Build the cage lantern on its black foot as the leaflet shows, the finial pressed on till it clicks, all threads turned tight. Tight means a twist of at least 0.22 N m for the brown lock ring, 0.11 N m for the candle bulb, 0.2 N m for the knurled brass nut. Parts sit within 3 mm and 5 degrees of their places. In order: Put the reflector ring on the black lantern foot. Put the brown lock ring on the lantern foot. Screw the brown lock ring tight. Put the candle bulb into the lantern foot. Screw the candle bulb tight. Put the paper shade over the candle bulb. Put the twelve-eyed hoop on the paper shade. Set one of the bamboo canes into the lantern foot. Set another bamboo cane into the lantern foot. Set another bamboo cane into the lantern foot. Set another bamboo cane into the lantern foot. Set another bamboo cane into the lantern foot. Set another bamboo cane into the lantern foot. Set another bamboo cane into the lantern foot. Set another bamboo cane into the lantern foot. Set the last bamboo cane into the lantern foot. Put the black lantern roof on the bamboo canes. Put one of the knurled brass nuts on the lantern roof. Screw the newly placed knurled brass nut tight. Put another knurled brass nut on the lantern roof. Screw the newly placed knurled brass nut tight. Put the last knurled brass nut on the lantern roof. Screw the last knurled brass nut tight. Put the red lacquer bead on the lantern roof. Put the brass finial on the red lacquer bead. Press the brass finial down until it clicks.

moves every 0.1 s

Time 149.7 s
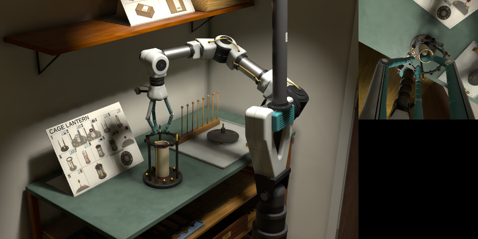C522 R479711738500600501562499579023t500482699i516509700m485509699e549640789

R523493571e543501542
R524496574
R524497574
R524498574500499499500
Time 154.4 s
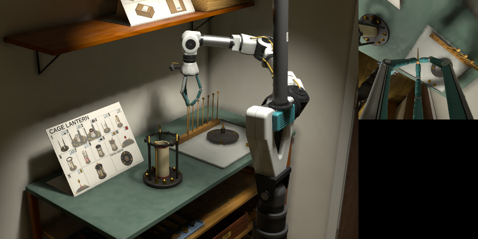C522 R513709804500600501558499581006t500490698i507504699m491505699e600647820

R510477425e489482491
R504472427e483479488
R498466430
R493460433m516489492
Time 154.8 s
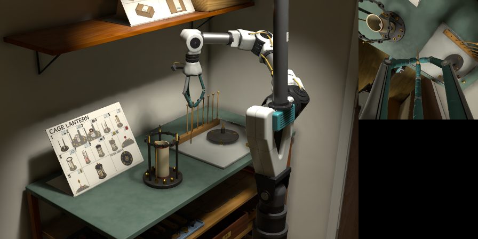C522 R515700780500600501558499581006t500490698i507504699m491505699e594640816

R487455437500500499500
R482451442
R477449446e464469466
R474446450e465469463
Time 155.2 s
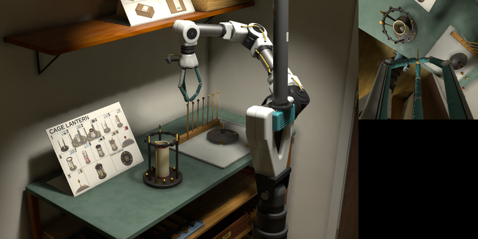C522 R509685761501600501558499581006t500490698i507504699m491505699e582629807

R472444453e466469459
R471443454e465472456
R469444454499499500500e466473452
R468446453e470470445
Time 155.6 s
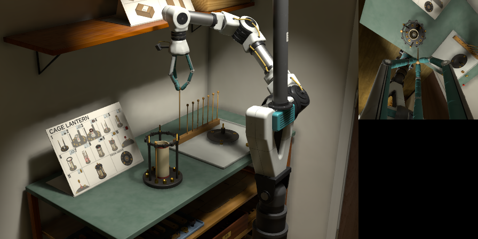C522 R501669748502600501558499581006t500490698i507504699m491505699e570619792

R467460451e471474444
R466482449500500500500e469485449
R470510455
R478533469
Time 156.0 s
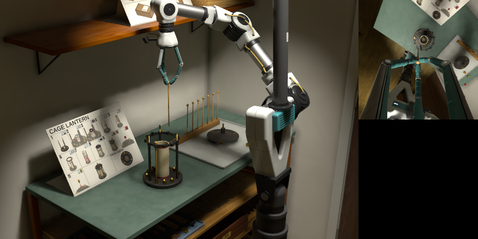C522 R489658732502600500558499582006t500490698i507504699m491505699e559613775

R488543483
R496540493
R500528497
R501515498
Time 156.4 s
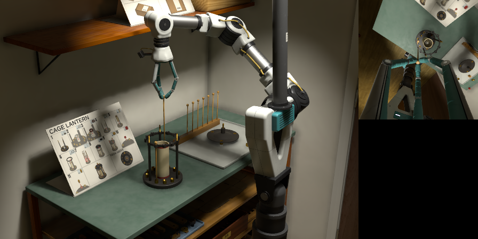C522 R485672727502600500558499582006t500490698i507504699m491505699e556617776

hold
hold
hold
R499504499
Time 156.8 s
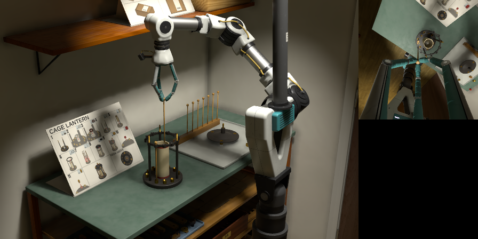C522 R485673727502600500558499582006t500490698i507504699m491505699e556618777

R499509499
R499513499
R500513499
hold
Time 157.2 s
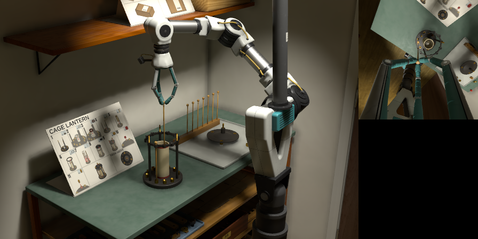C522 R485677727502600500558499582006t500490698i507504699m491505699e555619778

R500504498
R500501498500499500500
hold
hold
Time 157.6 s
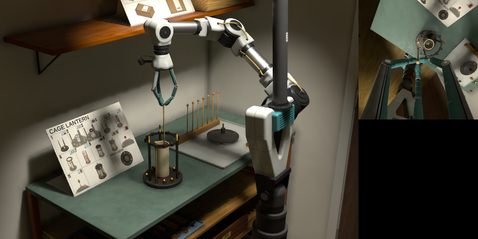C522 R484678727502600500557499582006t500490698i507504699m491505699e555620778

hold
R501508498
R500519498
R500533499e497511509
R499544499e495515511
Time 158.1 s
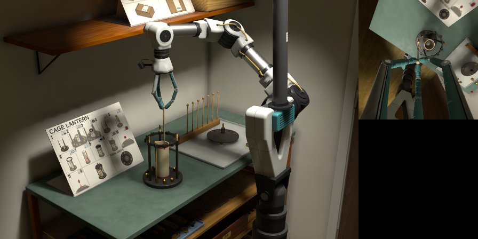C522 R485682727502600500557499582006t500490698i507504699m491505699e554621780

R500553499e494519513
R500558498e492522513
R501558498
R500554498
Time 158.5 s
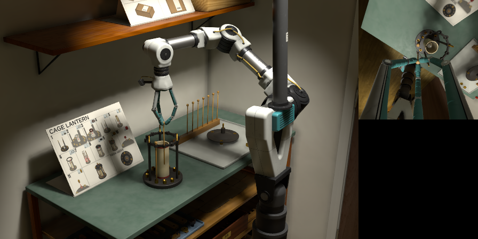C522 R484702727502600500557499582006t500490698i507504699m491505699e552628783

R501544498
R500535498
R501526498
R500522499
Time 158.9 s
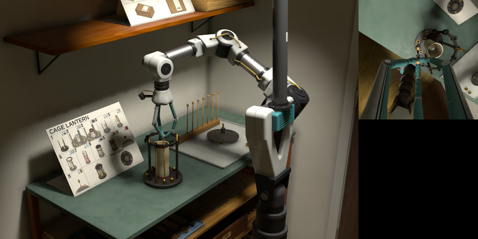C522 R484715727502600500557499582006t500490698i507504699m491505699e550633786

R501518499
R500516499
R500511498
Rt500511496m516488492
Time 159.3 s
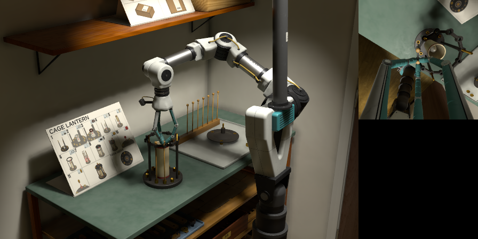C522 R484720727502600500557499582006t500490698i507504699m491505699e548636786

hold
hold
hold
Rt500506499i492495497m508494497
